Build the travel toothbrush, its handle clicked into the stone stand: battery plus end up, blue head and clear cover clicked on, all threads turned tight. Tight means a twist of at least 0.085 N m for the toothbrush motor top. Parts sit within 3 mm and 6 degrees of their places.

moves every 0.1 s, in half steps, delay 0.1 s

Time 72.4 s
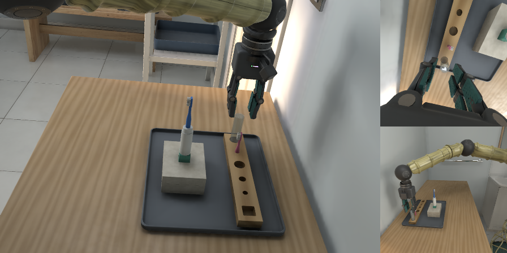C535 R542612441500600500400500497038e454528363

hold
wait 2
R498508499
R497520496
R497542496
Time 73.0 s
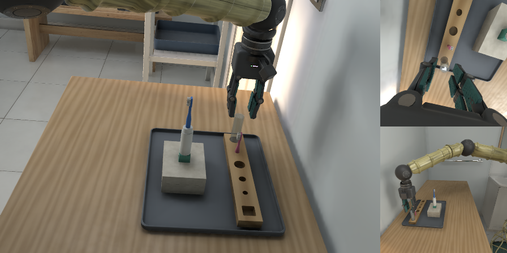C535 R541613441500600500400500497038e454528363

R499558497
R498560499
R498548499e505530498
R497530501
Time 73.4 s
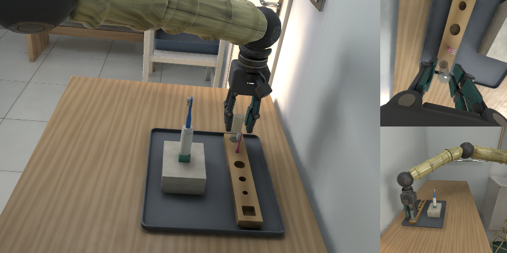C535 R541624441500600500400500497038e455533364

R500514500
R500506500
hold
R500500500498500499478
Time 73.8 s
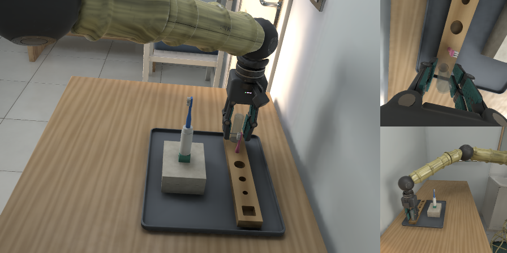C535 R541628441500600500400500497038e456536364

hold
hold
hold
hold
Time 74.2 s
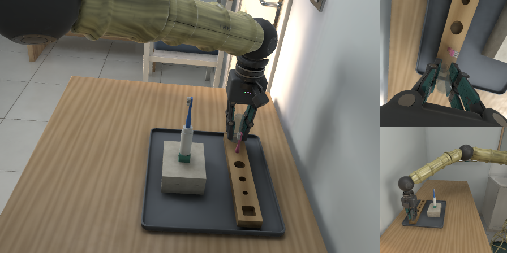C535 R541628441500600499400500497021e456536364

R499498502500500500493
R499498502500500500504
hold
hold
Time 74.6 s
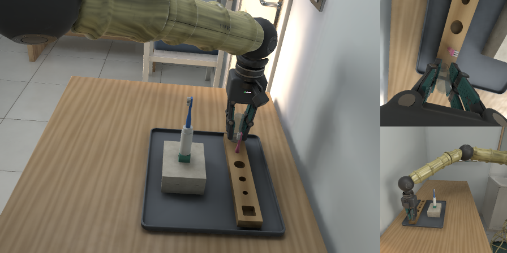C535 R541628441500600500400500497020e456536364

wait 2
R500492500
R500478500
R498450499
R496424500
R487404498e490444480
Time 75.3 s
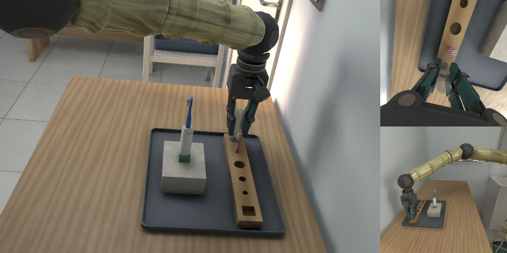C535 R541623441500600500400500497020e455533364

R477398498
R473394496
R468394493
R457408473e478428448
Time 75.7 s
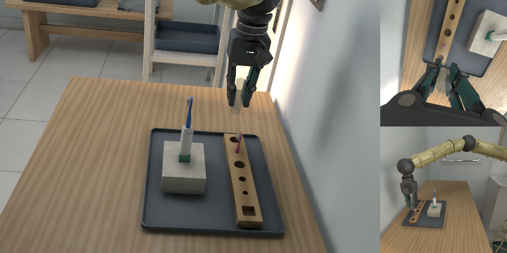C535 R537602440501600500400501497020e452518359

R447422448e476430420
R442436430
R439446424501500503500
R434458424
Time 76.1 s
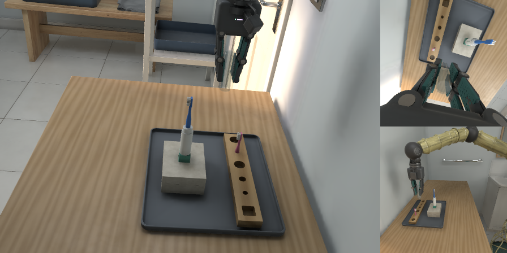C535 R526584431501600500400501497020e447502344

R434470424e463456405
R445484434
R459496447
R473502467
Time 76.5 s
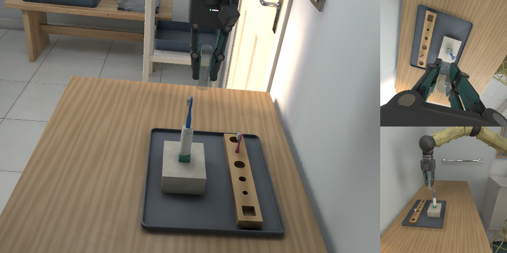C535 R513577415501600500400501497020e439492325

R487502485
R495502496
hold
hold
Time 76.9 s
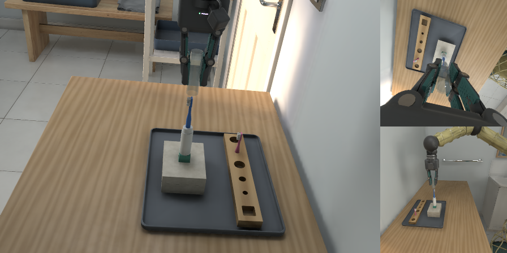C535 R509577411500600500400500497020e437490320

hold
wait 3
R500508500
R499514497
R499520497
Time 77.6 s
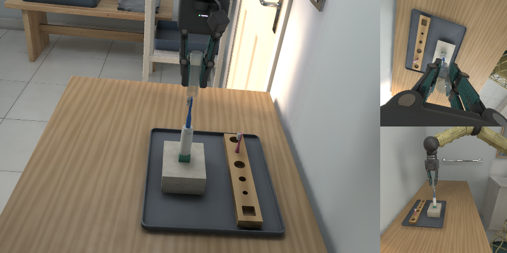C535 R509579411500600500400500497020e437490320

R500526500
R499540502e510522498
R499550502
R500554500
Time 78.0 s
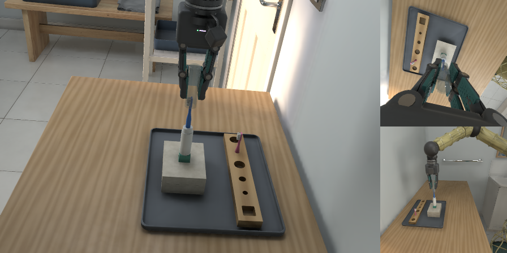C535 R509586410500600500400500497020e439493320

R502550501
R500534500
R500518500
hold
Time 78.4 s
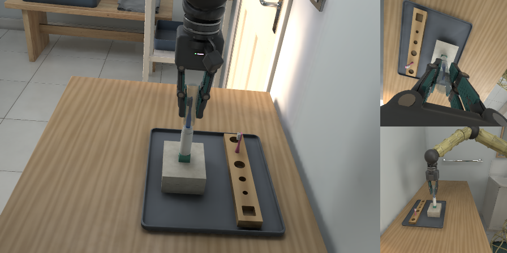C535 R510595410500600500400500497020e441497321

hold
hold
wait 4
R499502502
R499504502
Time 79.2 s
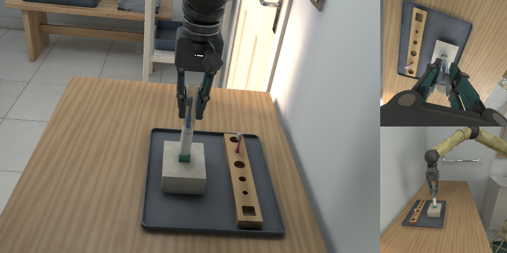C535 R510595410500600500400500497020e441497321

R499506502
R500510500
R500512500e505512494
R500510500e505512494
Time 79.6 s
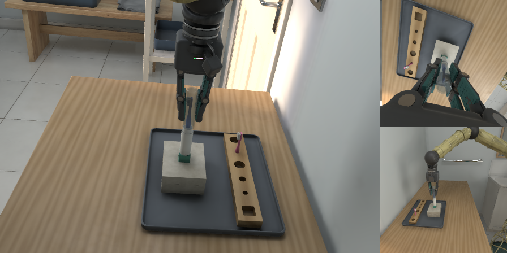C535 R510597411500600500400500497020e442498321

R500506500e502504496
hold
hold
hold
R500506500
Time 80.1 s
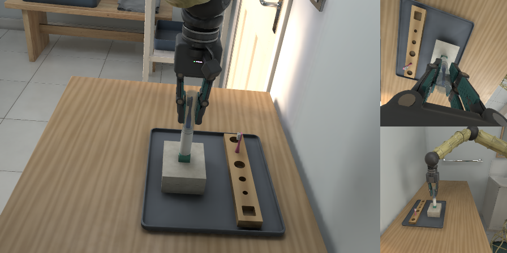C535 R510598411500600500400500497020e442499321

R500512500
R500518500
R500524500
R500528500
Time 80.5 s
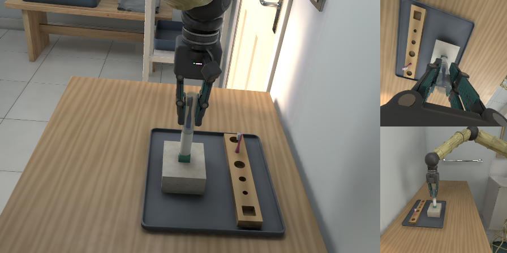C535 R510599410500600500400500497020e443500321

R500530500
R500530500
R500530500501500503500
hold
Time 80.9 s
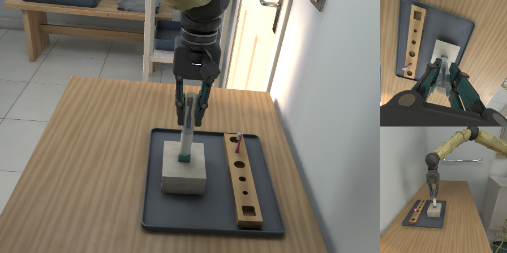C535 R510600411501600500400501497021e443499321

hold
R500526500
R500520500
R500510500
R500502500
R500498500
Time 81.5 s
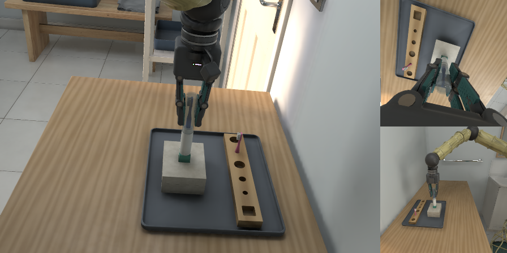C535 R510600411501600500400501497020e442499321

R500496500
hold
hold
R500500500500500500500
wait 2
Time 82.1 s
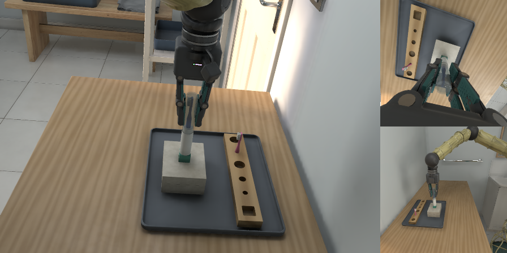C535 R510600411501600500400501497020e442499321

hold
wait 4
R500500500500500500517
hold
hold
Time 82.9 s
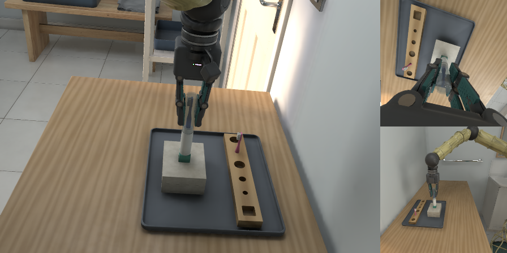C535 R510600410501600500400501497023e442499321

hold
R499498502
R499488502
R500474500
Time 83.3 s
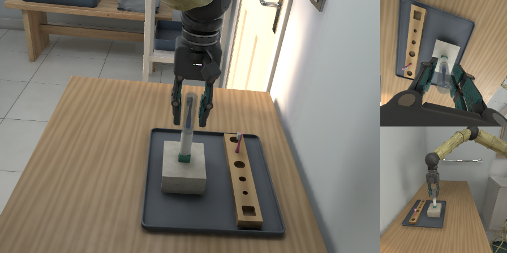C535 R510599411501600500400501497038e442499321

R500452500
R498432499e486474493
R492414498e479466488
R479412492499500502500e472460484
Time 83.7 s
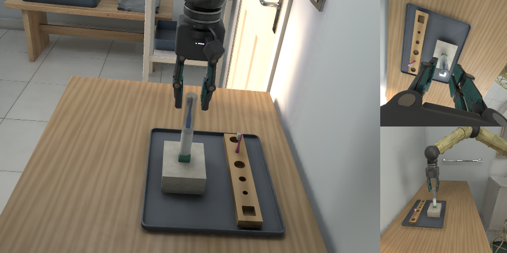C535 R509588410501600500400501497038e440495320

R453426487e464456469
R433448479
R435466478
R450480483
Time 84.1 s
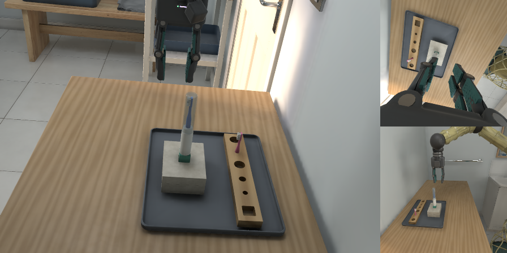C535 R499573407501600500400501497038e432485314

R473490492
R488496497
hold
R498500499
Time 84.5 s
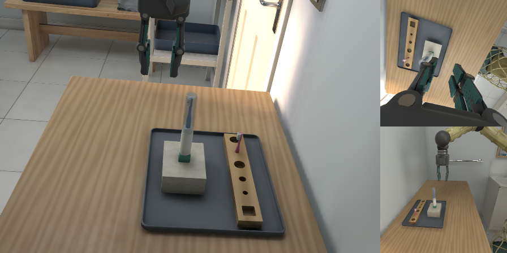C535 R493571405500600500400500497038e428481310

hold
hold
hold
hold
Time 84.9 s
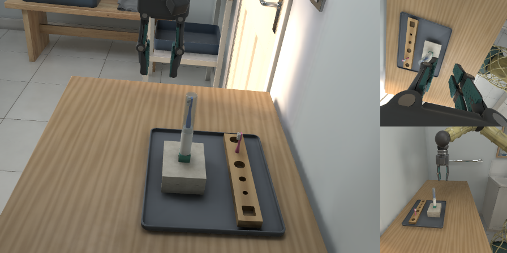C535 R493571405500600500400500497038e428481310

hold
hold
hold
hold
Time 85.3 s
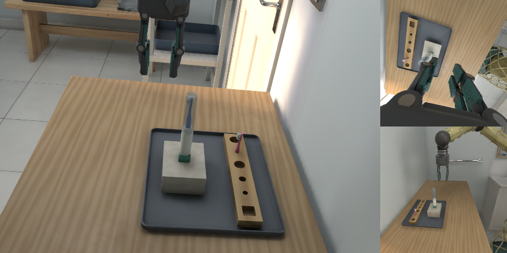C535 R493571405500600500400500497038e428481310

done
